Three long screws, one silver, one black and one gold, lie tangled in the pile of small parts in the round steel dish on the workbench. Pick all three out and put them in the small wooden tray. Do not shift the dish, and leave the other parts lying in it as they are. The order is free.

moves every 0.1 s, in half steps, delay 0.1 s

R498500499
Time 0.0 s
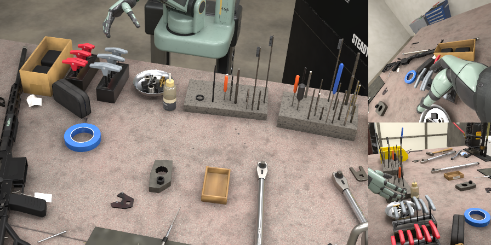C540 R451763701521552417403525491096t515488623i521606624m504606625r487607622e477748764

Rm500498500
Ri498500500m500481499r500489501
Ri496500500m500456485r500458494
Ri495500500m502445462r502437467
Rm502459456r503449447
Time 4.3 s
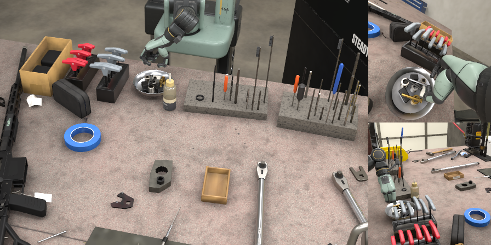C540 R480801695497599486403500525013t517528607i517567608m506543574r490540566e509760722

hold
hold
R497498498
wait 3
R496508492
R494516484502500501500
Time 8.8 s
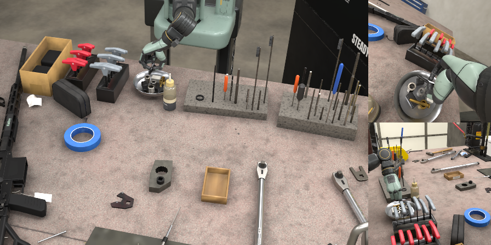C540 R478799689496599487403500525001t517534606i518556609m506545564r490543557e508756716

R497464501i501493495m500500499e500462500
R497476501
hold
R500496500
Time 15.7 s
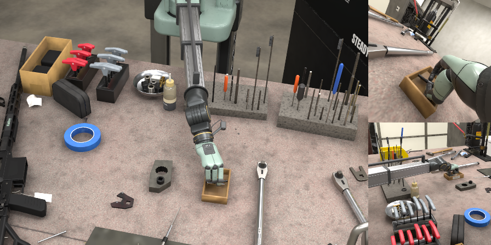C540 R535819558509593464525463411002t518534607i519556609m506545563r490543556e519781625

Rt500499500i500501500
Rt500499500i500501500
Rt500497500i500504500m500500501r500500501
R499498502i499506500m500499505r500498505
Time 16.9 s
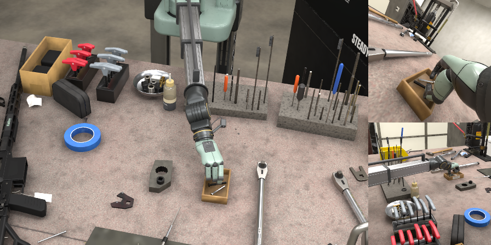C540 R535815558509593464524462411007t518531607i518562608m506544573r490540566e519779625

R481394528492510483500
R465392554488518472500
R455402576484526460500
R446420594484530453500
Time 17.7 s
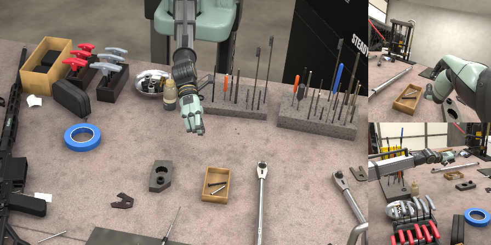C540 R522785582533577446480450416007t517531607i518562608m506544574r490540566e508763654

R448464615500536454500
R449470617505536457500
R451474621509536458500
R450480626513538460500
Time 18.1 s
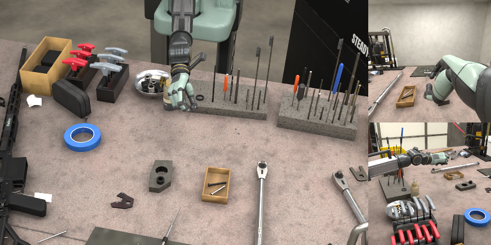C540 R513778603540567438448460424007t517531607i518562608m506544574r490540566e505760678

R452484630518538464500
R453490633523540467500
R454496634528540470500
R459502634531540475500
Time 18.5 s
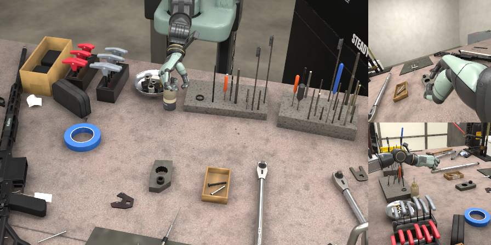C540 R505775626540564435425483436007t517531607i518562608m506544574r490540566e504755700

R462508634535542480500
R466514632539542486500
R467520630541544489500
R469526627544544496500
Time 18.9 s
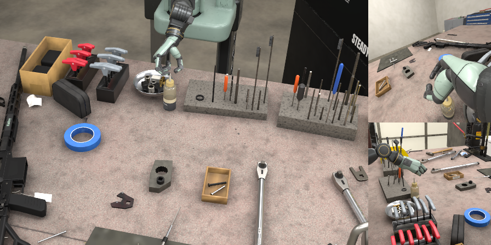C540 R498777651533573440410505457007t517531607i518562608m506544574r490540566e505749718

R472534622548544501500
R479540616550542508500
R480548610550542512500
R482556604551540518500
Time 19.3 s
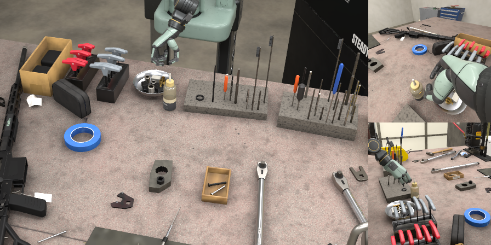C540 R493784674517587455402512485007t517531607i518562608m506544574r490540566e509745727

R484562594551538521500
R489566573545532519500
R494562552538524516500
R495548528524514511500
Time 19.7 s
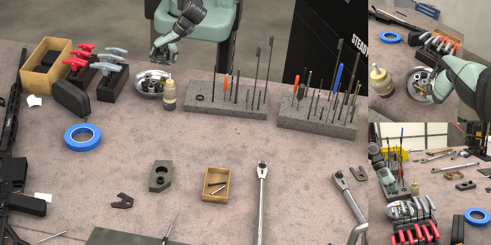C540 R489796691499598478401501510007t517531607i518562608m506544574r490540566e515751727

R498532511
R499514502506502502500
hold
R498500499
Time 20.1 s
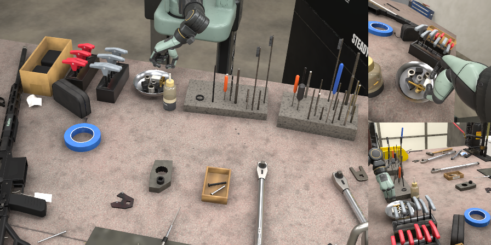C540 R489801693495599486401497514007t517531607i518562608m506544574r490540566e517757725

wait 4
R499500497
hold
hold
hold
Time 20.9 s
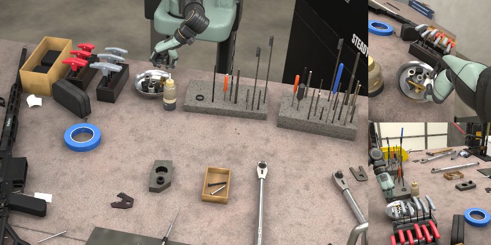C540 R489802693495599487401497514007t517531607i518562608m506544574r490540566e517757724

R498506492
R497516483
R495532472
R493546468
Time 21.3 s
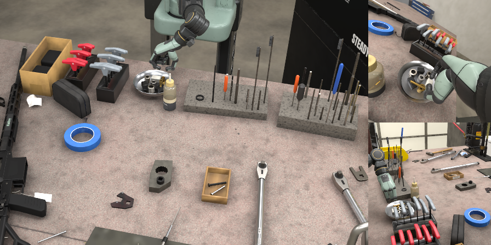C540 R489803691495599487401497514007t517531607i518562608m506544574r490540566e517758723

R494550474
R497544483
R497532493
R499524497
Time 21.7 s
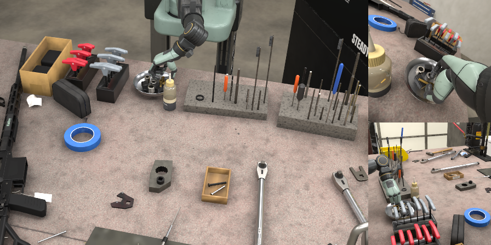C540 R488812687495599487401497514007t517531607i518562608m506544574r490540566e516764718

R498514499
Rt500501500i500498500
R498502499t500505500i500495500
R498502499
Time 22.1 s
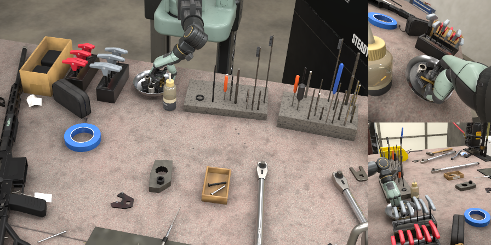C540 R488814687495599487401497514006t517532607i518562608m506544574r490540566e516767718

Ri500495500
Ri500495500
Ri500495500
R500502500t500502500i500495500
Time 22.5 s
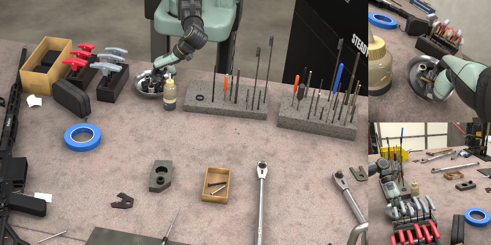C540 R488815687495599487401496514000t517536607i519556608m506544574r490540566e516767718

Rt500499499i500499499
Rt501502498i501498498m500500499r500500499
Rt501502497m500500497r500500497
Rt501504498i501497499
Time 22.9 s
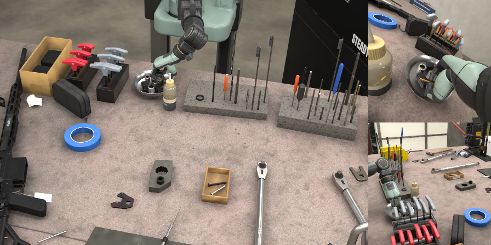C540 R488815687494599487401496514000t517536606i519554607m506544574r490540565e516767718

Rm500500497r500500497
Ri500496499m500500497r500500497
Rt500504498m500500497
Rt500505498i500495498m500500497r500500497
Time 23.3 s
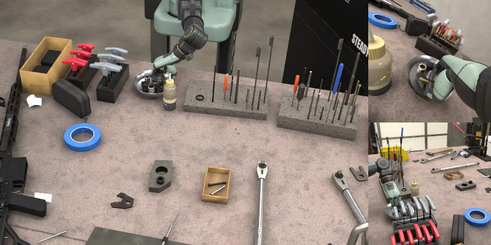C540 R488815687494599487401496514000t518537606i519553607m506544569r490540561e516767718

Rt500506498m500500497r500501497
Rm500500497
R498502499
R498498499i501494497m500500497r500501498
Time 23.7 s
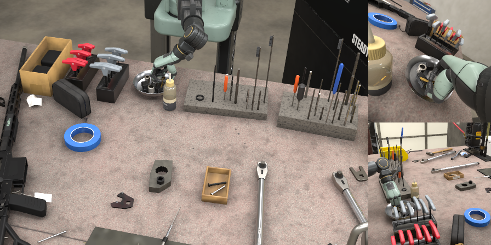C540 R488814687494599487401496514000t518537606i519553608m507544566r490541558e516767718

R498492499
R498482499
R498474499t500503498i501496497m500501499r500501499
R498466499t500501499i500497498m500501501r500501500
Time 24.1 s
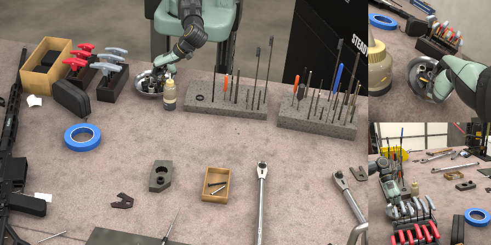C540 R488813687495599487401497514000t518537606i519553608m507544563r490542556e516766718

R498462499m500500502r500500502
R500462500m500499503
R499468502r500499502
R500478500
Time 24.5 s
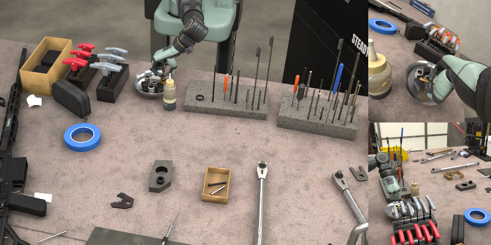C540 R488806687495599487401497514000t518537606i519553608m507544565r490542558e516761718

R498490499
hold
hold
R498486499498498499500
R497470493496496499500
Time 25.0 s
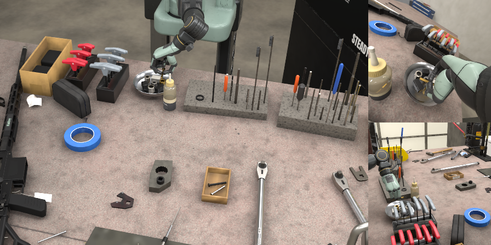C540 R488804687495599487401497514000t518537606i519553608m507544566r490542558e516759718

R498442479486490493500
R497422459475480487500
R499414438464470482500
R500420422456464482500m500500501r500500501
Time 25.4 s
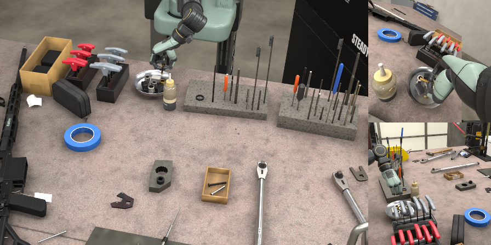C540 R488796683500598479400501508000t518537606i519553608m507544566r490542559e514752720

R503432410452458484500t501503499i501496497
R505442401450456488500m500501499r500500499
R510454393452454492500t500504499i501495497m500501498r500501498
R513462385453454497500t500505499i501495497
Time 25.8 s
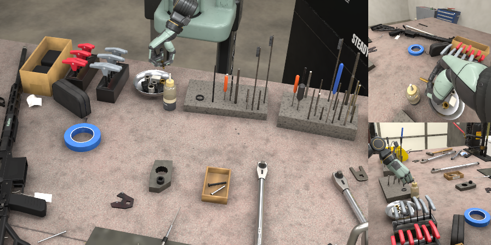C540 R489782667517588456402510482000t518537606i519553608m507544566r490542559e507744722

R519470380454454503500t500505498i501494496m500500498r500501498
R523476375456454508500
R529484372458456512500t500506498i501493496
R532490369461456517500
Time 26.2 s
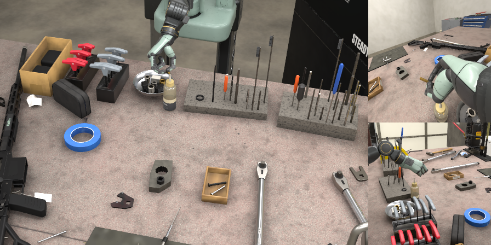C540 R494776646532574441412501453000t518537606i519553608m507545564r490543556e502747715

R537498368465458522500
R540504367469458527500
R543510370473460532500
R545514374476462535500
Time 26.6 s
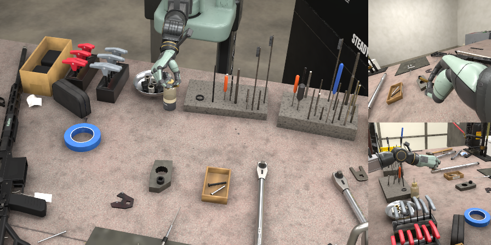C540 R500774622539566436429478433000t518537607i519553608m507545563r490543556e500754699

R549518379480464537500
R551524383486464539500
R552528385489464541500
R556532386492464543500
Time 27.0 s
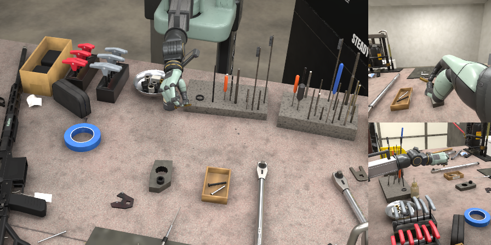C540 R509777600539567437453455424000t518537607i519553608m507545563r490543556e501760678

R560536388496466545500
R563542390499466548500
R565550394502466550500
R566556397504466551500
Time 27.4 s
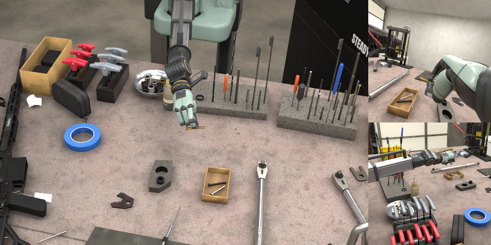C540 R520783580532575442485444419000t518537607i519553608m507545563r490543556e504763656

R567564403507466551500
R563572412510470548500
R552578431511476541500
R540576452507484532500
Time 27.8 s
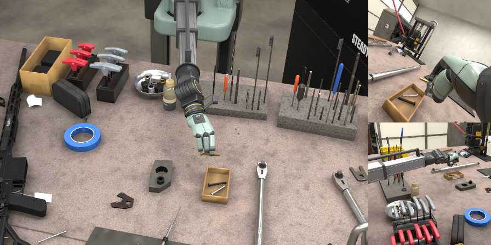C540 R531795562517585451520448417000t518537607i519553608m507545563r490543556e512767634

R520558475505490518500
R510538490502496508500t500504498m500501499
R501518498t500502499i501495497
Ri501496497m500500501r500500501
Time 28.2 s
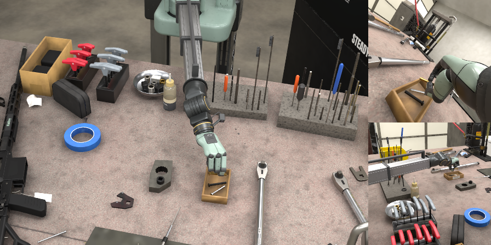C540 R536807556508589455534455417000t518537607i519553608m507545563r490543556e518774625

Rm500499503r500499502
hold
Rm500499502r500499502
hold
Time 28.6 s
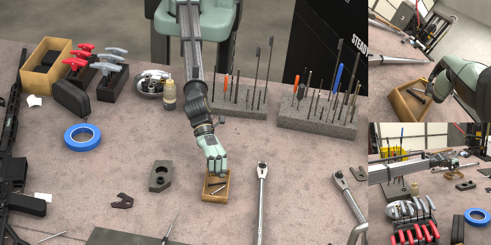C540 R536808556508589455534455417000t518537607i519553608m507544566r490542558e518775625

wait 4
R499506502
R499518502
R499532502
R499540502
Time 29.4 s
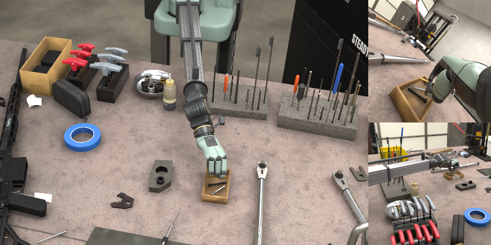C540 R536810556508589455534455417000t518537607i519553608m507544566r490542559e518776625

R499538502
R499530502
R500518500
R498510499
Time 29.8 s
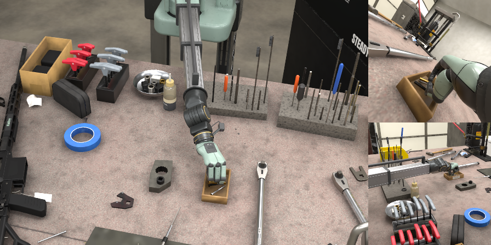C540 R536817556508589455534455417000t518537607i519553608m507544566r490542559e518782626

hold
hold
R499498502
hold
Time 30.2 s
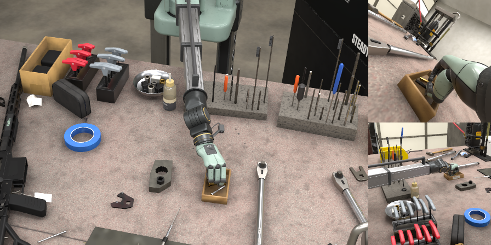C540 R536818556508589455534455417000t518537607i519553608m507544566r490542559e518784625

hold
hold
Rt500502499i501497498m500500501
R497496501t500501500i500499500
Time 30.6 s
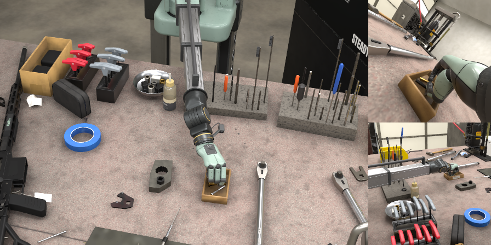C540 R536818556508589455534455417000t518537607i519553608m507544566r490542559e518784625

Rt500499500i500501500m500500499
Rm500500499
Rt500499500i500501500
Rt500498500i500502500
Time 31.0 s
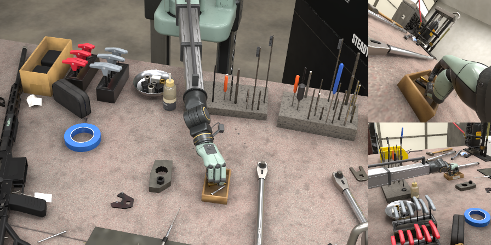C540 R536818556508589455534455417000t518536607i519554608m507544565r490542559e518783625

Rt500497500i499505500m500500502r500500501
Rt500494501i499507500m500500505r500499504
R500494500t500497500m500500506r500499505
R500486500m499500506r500499505
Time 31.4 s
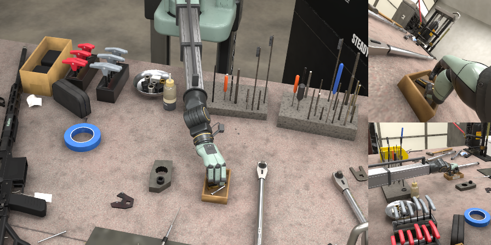C540 R536818556508589455534455417005t517532607i518560608m507543569r490541561e518783625

R500468500t500501499i500501499
R499444502t500500499i500502499r500500502
R498410503497500498500t500496500i499505500m500500501r500500501
R498384506493500500500t500492500i499508500
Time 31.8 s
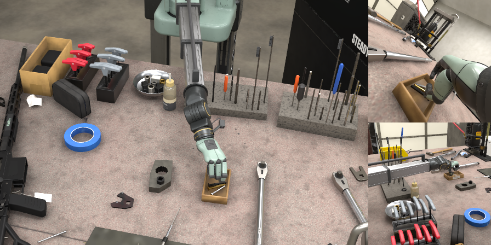C540 R536811556508589455534455417006t517532606i518562608m506543573r490540565e518779625

R495366514481500499500t499490501i498510500
R495364521471502500500t499489500i499510499
R496382527462502498500t498489502i498511502
R496406527461502500500t498489507i499509506
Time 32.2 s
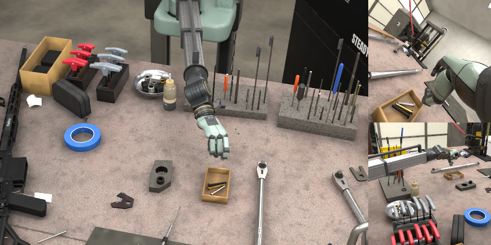C540 R536788558508583444533445423024t517520607i516574607m506543574r490540566e518763630

R495442521468502500500t499491508i499508508
R495466514478502500500
Rt499498503i500502503
R499494502
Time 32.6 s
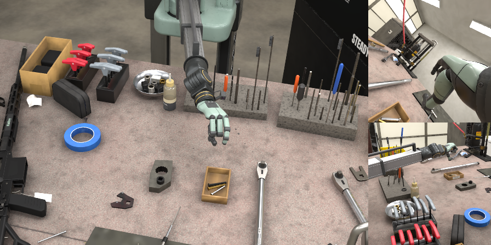C540 R535777561507571430532432434040t515509615i515584616m506543574r490540566e518760638

Rt500500501
Rt501500500
hold
hold
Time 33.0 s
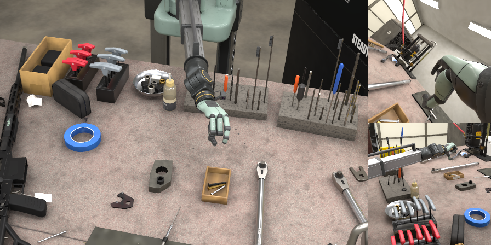C540 R536777561507571430532432435040t515509616i515584616m506543574r490540566e518761639

hold
hold
hold
hold
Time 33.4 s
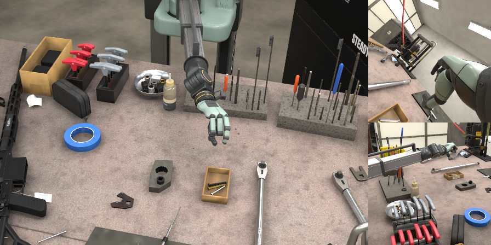C540 R536777561507571430532432435040t515509616i515584616m506543574r490540566e518761639

done
